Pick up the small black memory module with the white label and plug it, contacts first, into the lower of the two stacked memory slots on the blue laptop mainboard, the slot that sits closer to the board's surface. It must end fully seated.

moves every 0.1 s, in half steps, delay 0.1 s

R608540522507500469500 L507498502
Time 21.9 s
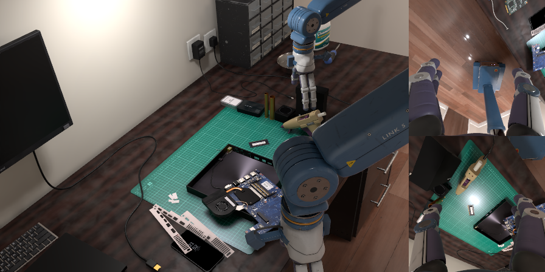C538 R558686536501600500515500401126t500425646i512574647m488574647e634605566 L526657354500600500485500599126t500575645i512426647m488426647e602561366

R632550525505508464500 L503496501
R542484509502498499500
R477436507500494522500
R498456507
R523480515500500504500
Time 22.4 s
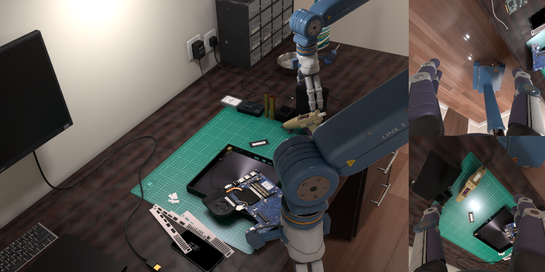C538 R562686536507600502516501401126t500425646i512574647m488574647e636609566 L525657355500600500485500599126t500575645i512426647m488426647e602561366

R531488518
hold
R537494518
R534490517
R544504519503500497500
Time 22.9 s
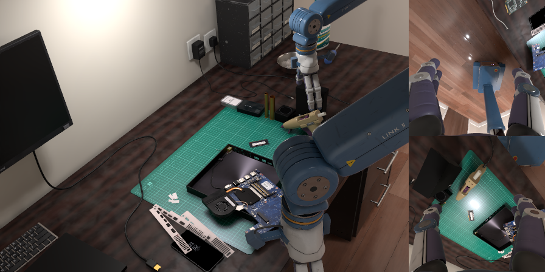C538 R562687536506600502516501401126t500425646i512574647m488574647e635608566 L525657355500600500485500599126t500575645i512426647m488426647e602561366

R531496529508502503500
R510488548513502512500
R493484569523500519500
R487486587531496524500
R478486603539490528500
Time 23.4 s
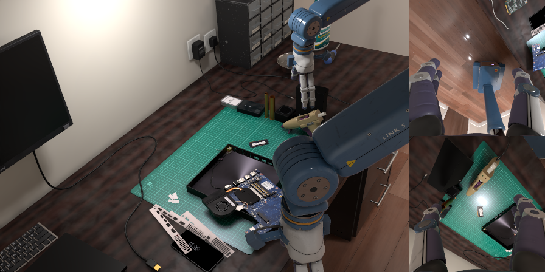C538 R557687544498599514515514402126t500425646i512574647m488574647e636610566 L525657355500600500485500599126t500575645i512426647m488426647e602561366

R475482606542480531500
R468474600547468533500e484448498
R465482602542472531500e443394480
R427478544539438528500
R403486467533408517500
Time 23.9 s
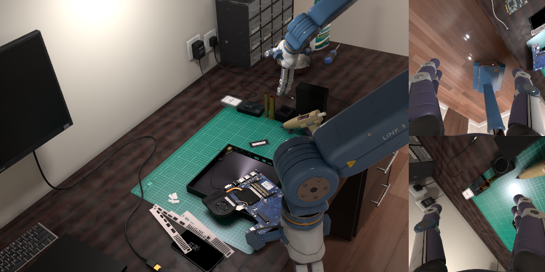C538 R539685570467582546526555421126t500425646i512574647m488574647e633601566 L525657354500600500485500599126t500575645i512426647m488426647e602561366

R412520412522400502500
R428544397507408495500
R443538410492426490500
R459524428483438485500
R481518441483446479500
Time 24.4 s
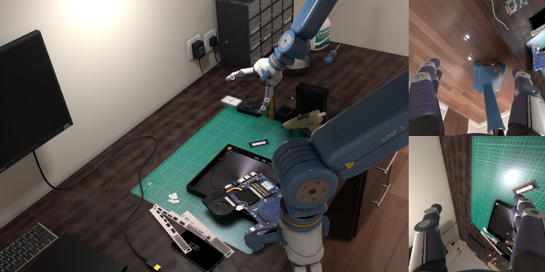C538 R514692547439578514571562467126t500425646i512574647m488574647e606582549 L525657354500600500485500599126t500575645i512426647m488426647e602561366

R504522449488450468500
R519524460494460457500
R534522476504470451500
R542518486508476456500
R544516498512480459500
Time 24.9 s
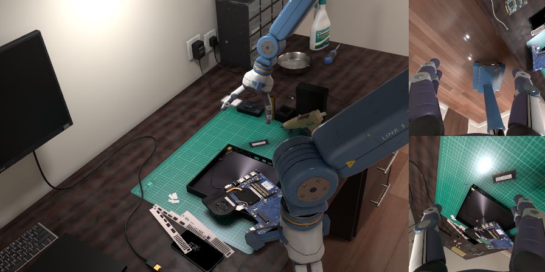C538 R516701535469595490595531495126t500425646i512574647m488574647e592583535 L525657354500600500485500599126t500575645i512426647m488426647e602561366

R543510507513486463500
R538506509514490469500
R530500510512494476500 L506498500
R523498510511496483500
R516496509507498491500
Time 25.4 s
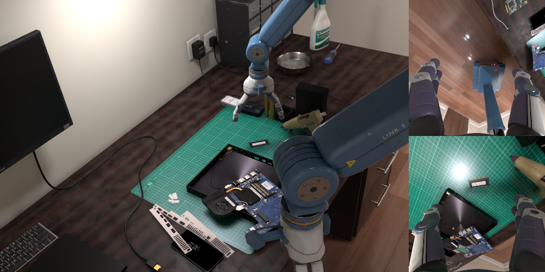C538 R524705536498600498600502508126t500425646i512574647m488574647e585586527 L525656354500600500485500599126t500575645i512426647m488426647e602561366

hold
R511496506502502499500
hold
hold
hold
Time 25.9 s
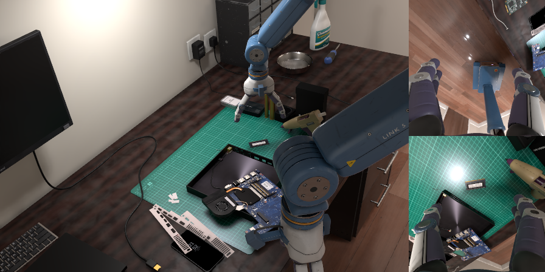C538 R525705536500600500600500509126t500425646i512574647m488574647e584586525 L525656354500600500485500599126t500575645i512426647m488426647e602561366

hold
R509494505
R510492505
hold
hold
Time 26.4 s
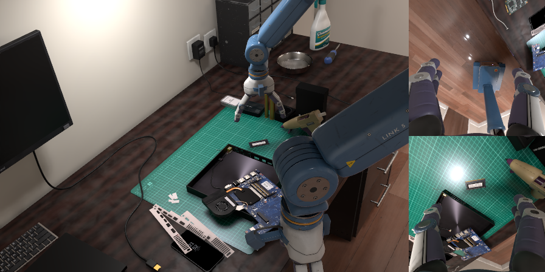C538 R525705536500600500600500509126t500425646i512574647m488574647e584586526 L525657354500600500485500599126t500575645i512426647m488426647e602561366

R509496505t500501500i500499500m500499500
R509504505t500512500i500488500m500488500
R509514505
R508522503t500510499i500489499m500489499
R508528503t500507499i500490499m500490499
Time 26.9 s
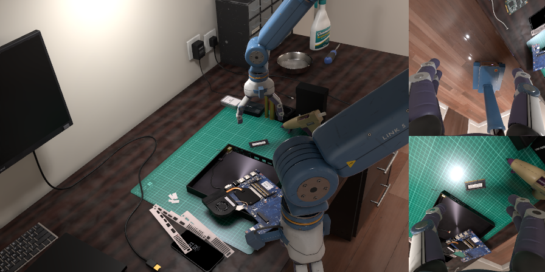C538 R525707536500600500600500508110t500436646i512562647m488562647e584588525 L525656354500600500485500599126t500575645i512426647m488426647e602561366

R508530503t500506500i500489500m500489500
R508532503t500506500i500488500m500488500
R508532503t500506500i500488498m500488498
R508532503t500507500i500488494m500488494
R508530503t500508500i500494497m500494497
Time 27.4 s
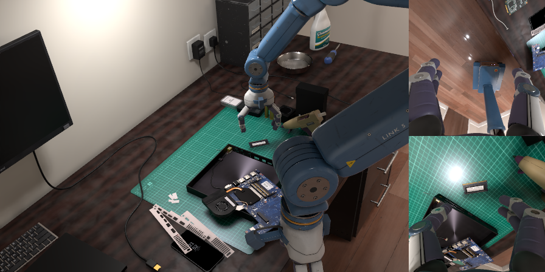C538 R525717536501600500600499509083t500445646i512545645m488545645e581595522 L525656354500600500485500599126t500575645i512426647m488426647e602561366

R508530503t500509499i500496495m500496495
R508530503t500509495
R507530502t500504497i500499499m500499499
R507524502t500507501i500494499m500494499
R510518503t500501500i500500499m500500499
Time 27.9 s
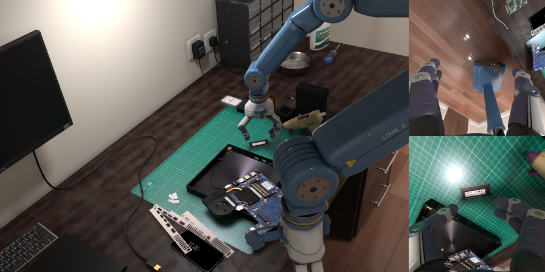C538 R525727536501600500600499508065t500457642i512539640m488539640e579605519 L525656354500600500485500599126t500575645i512426647m488426647e602561366

R508508503t500505499i500498500m500498500
R508502503t500511496i500495499m500495499
Rt500516495i500490498m500490498
Rt500497497i500503500m500503500
hold
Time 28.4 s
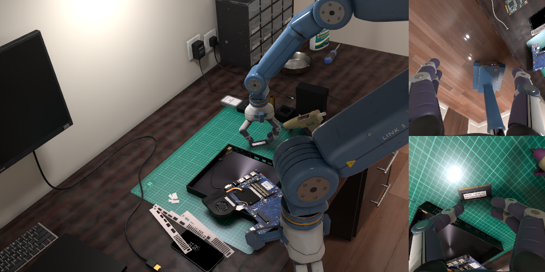C538 R525729536500600500600500508043t500471639i512531638m488531638e579609518 L525656354500600500485500599126t500575645i512426647m488426647e602561366

hold
hold
R508506503
R508514503
R509514501
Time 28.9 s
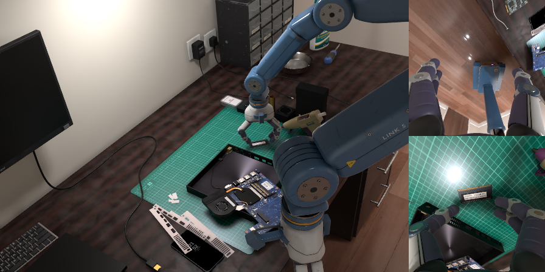C538 R525731536501600500600499508061t500460639i512538640m488538640e579610518 L525656354500600500485500599126t500575645i512426647m488426647e602561366

R509510501
R510504503501500502500
hold
hold
hold
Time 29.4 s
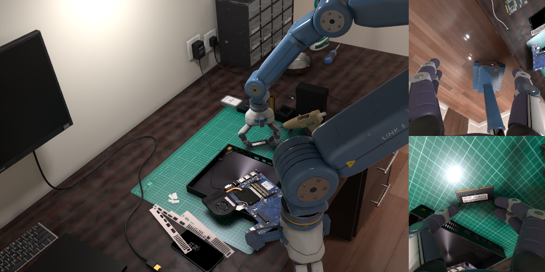C538 R525734536500600500600500509061t500460639i512538640m488538640e579613517 L525657354500600500485500599126t500575645i512426647m488426647e602561366

hold
hold
R508496503
R508500503
R509500501
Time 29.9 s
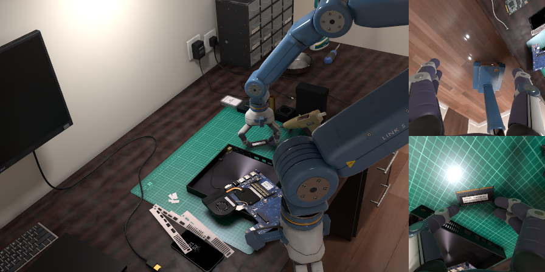C538 R525734536500600500600500509061t500460639i512538640m488538640e579613517 L525657354500600500485500599126t500575645i512426647m488426647e602561366

R509500501
R510500503
R510500503
R510494503
hold
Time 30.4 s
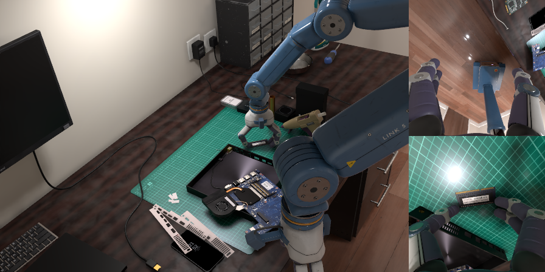C538 R524735536500600500600500509061t500461639i512538640m488538640e579615516 L525656354500600500485500599126t500575645i512426647m488426647e602561366

hold
hold
hold
hold
R510496503
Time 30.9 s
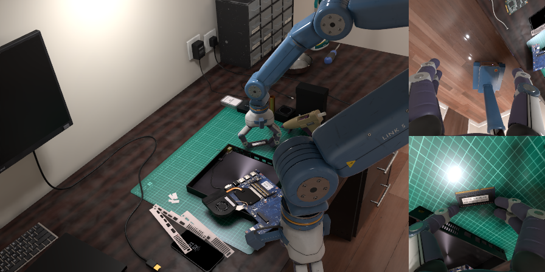C538 R525735536500600500600500509061t500460639i512538640m488538640e579615516 L525657354500600500485500599126t500575645i512426647m488426647e602561366

R510500503
hold
Rt500499500
hold
hold
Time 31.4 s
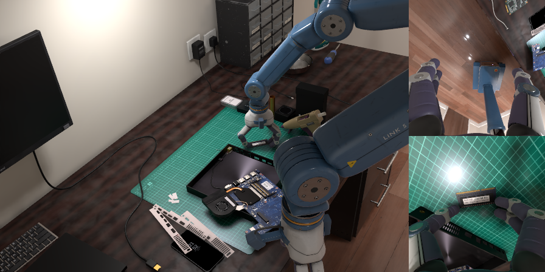C538 R524735536499600500600501509061t500461638i512539639m488539639e579616516 L525656354500600500485500599126t500575645i512426647m488426647e602561366

R513500501t500504495i500495493m500495493
R513504501t500505493
Ri500495493m500495493
Ri500501500m500496496
Rt500501503i500498501m500500501
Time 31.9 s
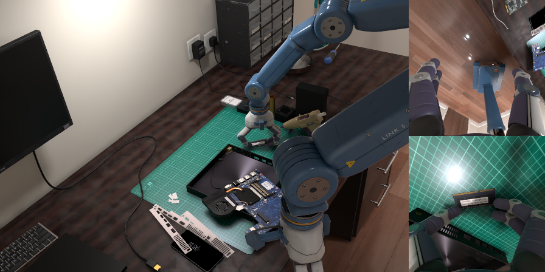C538 R525737536500600500600500509053t500464632i512535633m488533632e579617516 L525657354500600500485500599126t500575645i512426647m488426647e602561366

Rt500502505i500496501m500499502
Rt500505502i500492497m500497499
Rt500505499
Ri500491496m500496498
Rt500506496i500490496m500497498
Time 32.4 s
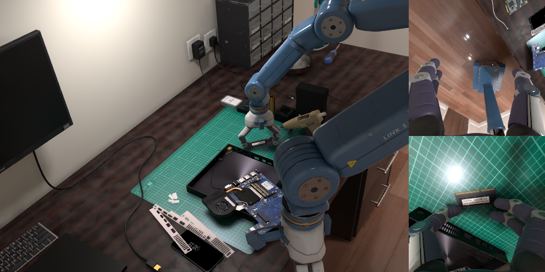C538 R524736536499600500600501509051t500465635i512536633m488529631e579617516 L525656354500600500485500599126t500575645i512426647m488426647e602561366

R513498501
hold
hold
R513490501
R511484502t500508497m500499500
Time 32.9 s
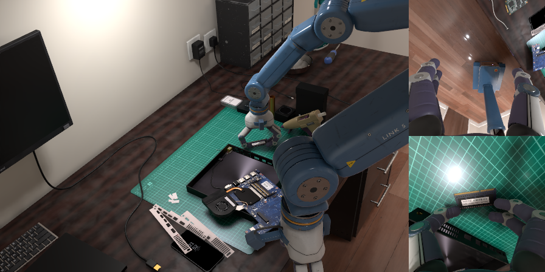C538 R524737536500600500600500509051t500464633i512536632m488527629e579617516 L525657354500600500485500599126t500575645i512426647m488426647e602561366

R510476503
R510466503502500499500
R509444501502496499500
R509424496500490500500
R511416485496466500500
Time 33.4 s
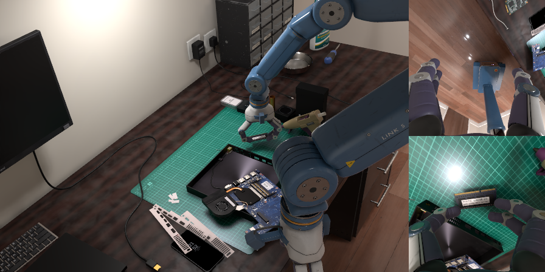C538 R525728535500600500599500511050t500464633i512536632m488526629e579609518 L525657354501600500485500599126t500575645i512426647m488426647e602561366

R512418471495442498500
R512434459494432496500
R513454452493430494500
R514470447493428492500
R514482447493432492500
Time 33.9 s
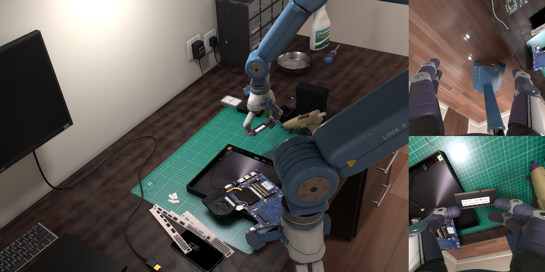C538 R526712524504600495578500563050t500464633i512536632m488526629e580591519 L525656354500600500485500599126t500575645i512426647m488426647e602561366

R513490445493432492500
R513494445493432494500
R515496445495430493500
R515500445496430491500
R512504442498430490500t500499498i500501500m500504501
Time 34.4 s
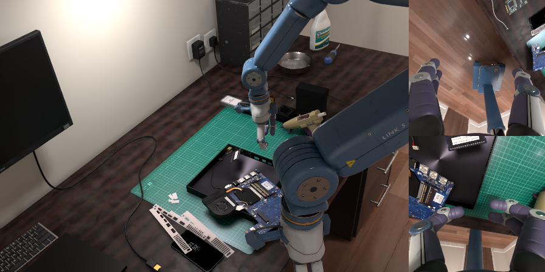C538 R529710509515599495524501597039t500471631i512528630m488526629e577589509 L525656354500600500485500599126t500575645i512426647m488426647e602561366

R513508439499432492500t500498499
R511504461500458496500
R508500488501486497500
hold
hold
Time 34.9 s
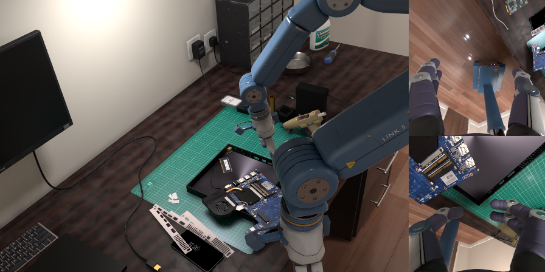C538 R530712498521598502484501599043t500469630i512529630m488530630e574591497 L525657354500600500485500599126t500575645i512426647m488426647e602561366

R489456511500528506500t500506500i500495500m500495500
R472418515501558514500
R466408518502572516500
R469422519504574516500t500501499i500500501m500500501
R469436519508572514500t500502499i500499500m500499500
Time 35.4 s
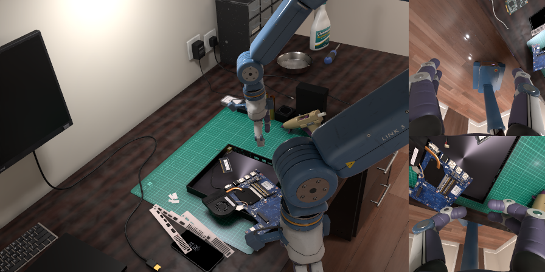C538 R523697500511599496524501597033t500475629i512525630m488525630e577581502 L525657354501600500485500599126t500575645i512426647m488426647e602561366

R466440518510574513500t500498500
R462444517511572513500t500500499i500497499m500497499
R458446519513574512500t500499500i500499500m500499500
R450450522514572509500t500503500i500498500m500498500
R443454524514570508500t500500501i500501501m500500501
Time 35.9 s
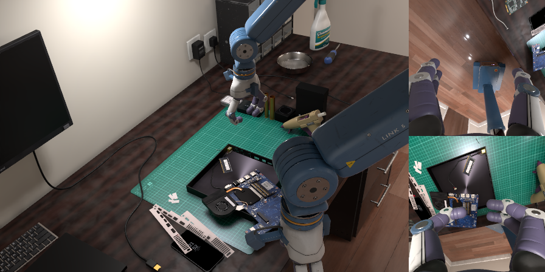C538 R511683505498600502580500560032t500475629i512523630m488524630e581572504 L525657354500600500485500599126t500575645i512426647m488426647e602561366

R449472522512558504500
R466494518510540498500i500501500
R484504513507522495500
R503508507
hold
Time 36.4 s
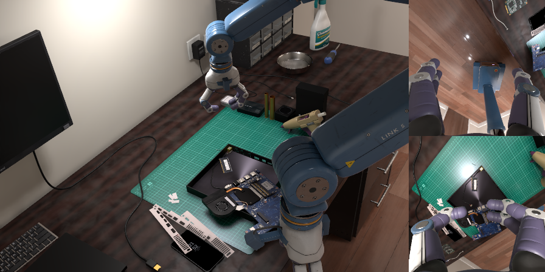C538 R497677509499599511597498525032t500475630i512524630m488524631e576582499 L525657354500600500485500599126t500575645i512426647m488426647e602561366

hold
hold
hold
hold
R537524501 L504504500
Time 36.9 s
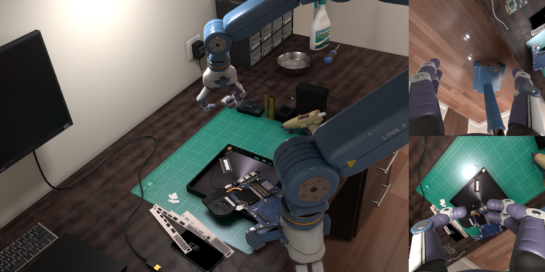C538 R495676510497599511597500526032t500475630i512524630m488524631e576584499 L525656354500600500485500599126t500575645i512426647m488426647e602561366

R537534501e484586487 L507514502e471570496
R538544498e486598486 L507524502e473582496
R536552499e486606486 L507534502e473592496
R533560498e486612486 L504542500e470596495
R532566500500500494500e484616487 L504550500e468600495
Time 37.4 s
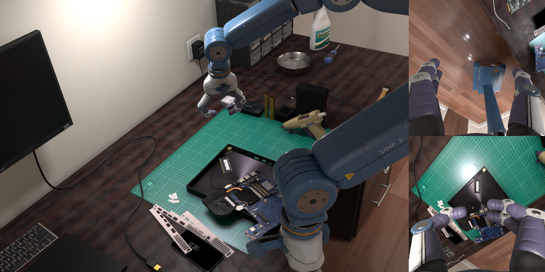C538 R495683510497599511597500526032t500475630i512524630m488524631e576589499 L525663354500600500485500599126t500575645i512426647m488426647e602566366

R532560500e486612486 L504546500e470596495
R534554500e486606486 L506538500e473592496
R533548498e488602485 L507532502e473590496
R533550498e488606485 L507536502e473592496
R532550498e489604487 L504534500e473590496
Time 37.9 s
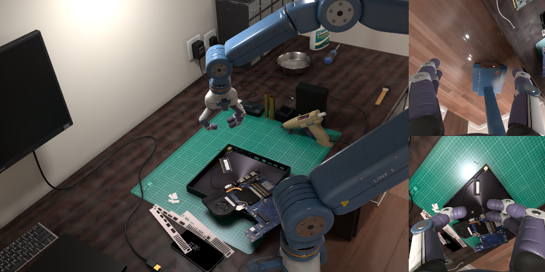C538 R495695510497599511597500526032t500475630i512524630m488524631e575601498 L525675354500600500485500599126t500575645i512426647m488426647e602578366

R530550501500500496500e489602487 L504534500e473588496
R530548501e489600487 L504534500e473588496
R530546501e489602487 L507536502e473590498
R528544500e489602487 L507534502e475588497
R528548500e489604487 L507536502e475590497
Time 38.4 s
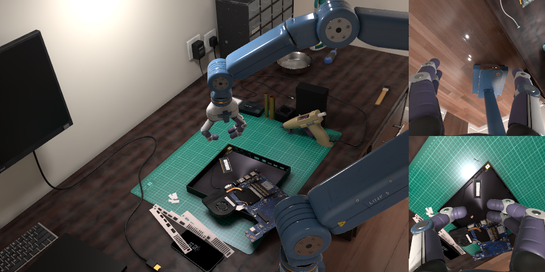C538 R495705510497599511597500526032t500475630i512524630m488524631e575612498 L525685354500600500485500599126t500575645i512426647m488426647e601588366

R528550500e489606487 L504538500e474592495
R525548499e489604487 L504538500e473590496
R525544499e489600487 L504534500e474586495
R526542501e489598489 L506532500e475586497
R524542501501502497500e489598489 L507532502e475586497
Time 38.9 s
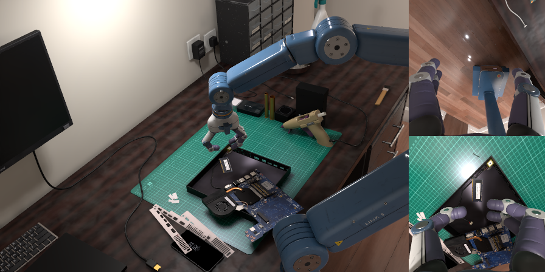C538 R495716510497599511597500526032t500475630i512524630m488524631e575623498 L525696354500600500485500599126t500575645i512426647m488426647e601598366

R524542501e489598489 L505534502e475586497
R523542499499500498500e489598489 L504534500e475586497
R522538500e489596489 L504532500e477586496
R520530501e489592489 L504524500e477582496
R522520500e489582489 L507514502e477570496
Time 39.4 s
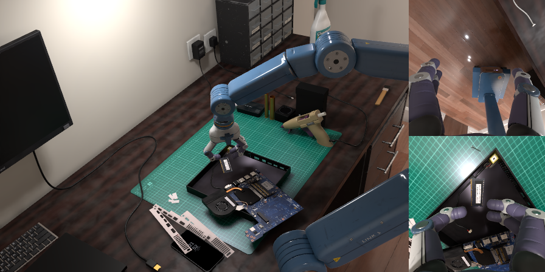C538 R495725510497599511597500526032t500475630i512524630m488524631e575632498 L525705354500600500485500599126t500575645i512426647m488426647e602609366

hold
hold
L504498500
hold
hold
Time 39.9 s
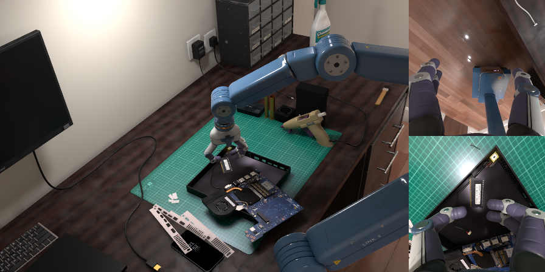C538 R496726510497599511597500526032t500475630i512524630m488524631e576635498 L525706354500600500485500599126t500575645i512426647m488426647e602611366

R522528502499506496500
R524550501496510495500
R524552501497510497500
R524540501497506499500
R522522502
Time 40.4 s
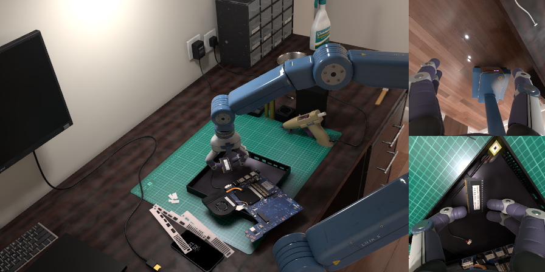C538 R496735510499600509598499520032t500475630i512524630m488524631e574641498 L525706354500600500485500599126t500575645i512426647m488426647e602612366

hold
R523502499
hold
hold
hold
R523506499
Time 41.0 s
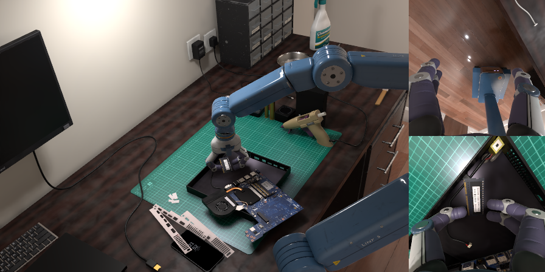C538 R496736510498600509598500520032t500475630i512524630m488524631e574642499 L525706354500600500485500599126t500575645i512426647m488426647e602612366

R523510499
R525512499
R525510499
R526510501
R526504501
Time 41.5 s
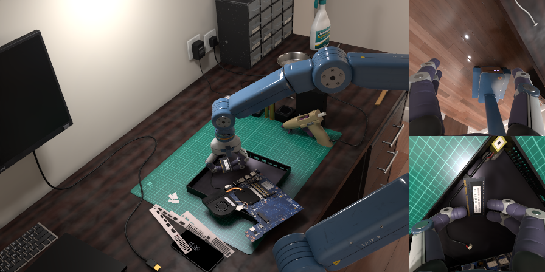C538 R496737510498600509598500520032t500475630i512524630m488524631e574643498 L525706354500600500485500599126t500575645i512426647m488426647e602612366

Rm500501500
hold
hold
hold
hold
hold
